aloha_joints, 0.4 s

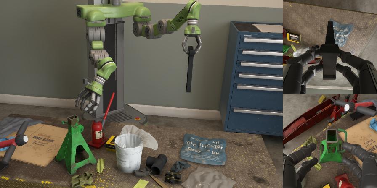R joints 24 38 49 21 115 104 -67, 628 -591 304, 8 -63 -78, -99 -12 0, 56, tips 19 -36 147, 18 36 147, -18 36 146, -18 -36 146. L joints -9 93 7 27 65 -141 -61, 737 57 535, 26 -20 -94, 64 77 1, 23, tips 19 19 146, 18 -20 146, -18 -20 146, -18 19 146. Torso joints 382. Camera 1984 -1276 1008, -73 57 -38, 61 79 2
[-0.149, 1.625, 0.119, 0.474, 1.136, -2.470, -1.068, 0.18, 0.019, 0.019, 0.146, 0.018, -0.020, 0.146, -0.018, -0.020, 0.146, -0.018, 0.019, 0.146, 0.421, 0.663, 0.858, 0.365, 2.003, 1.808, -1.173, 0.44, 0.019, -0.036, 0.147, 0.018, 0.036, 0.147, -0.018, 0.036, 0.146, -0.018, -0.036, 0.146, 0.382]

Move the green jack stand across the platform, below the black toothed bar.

[-0.149, 1.626, 0.129, 0.469, 1.144, -2.481, -1.059, 0.07, 0.018, -0.007, 0.133, 0.018, 0.018, 0.124, -0.018, 0.018, 0.125, -0.018, -0.018, 0.125, 0.452, 0.722, 0.810, 0.344, 2.031, 1.792, -1.175, 0.44, 0.019, -0.035, 0.147, 0.018, 0.036, 0.147, -0.018, 0.036, 0.146, -0.018, -0.036, 0.146, 0.382]
